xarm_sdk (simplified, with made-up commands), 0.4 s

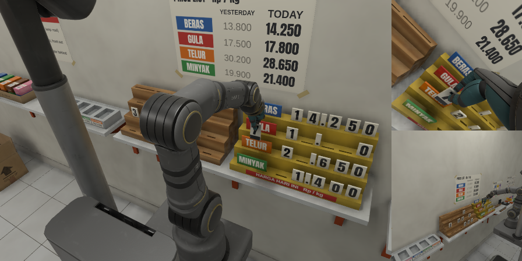R 447 1 1051, 7 1 -100, 100 -6 7, 0, tips 12 31 105, 14 46 106, 6 37 60. Base. Camera -283 -259 1585, 67 46 -57, 51 -86 -9
arm.set_servo_cartesian([446.6, 0.9, 1051.4, 176.3, -0.5, 86.4])
arm.set_gripper_position(0)
arm.move_thumb(12.3, 31.2, 104.5)
arm.move_index(13.5, 45.9, 105.9)
arm.move_middle(5.5, 36.6, 59.9)
base.move(0.0, 0.0, 0.0)

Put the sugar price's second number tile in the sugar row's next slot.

arm.set_servo_cartesian([476.6, -91.9, 1097.1, 175.9, -0.1, 85.9])
arm.move_thumb(12.5, 33.5, 103.9)
arm.move_index(14.1, 43.4, 105.6)
arm.move_middle(5.5, 36.5, 59.8)
base.move(0.0, -0.1, 0.0)
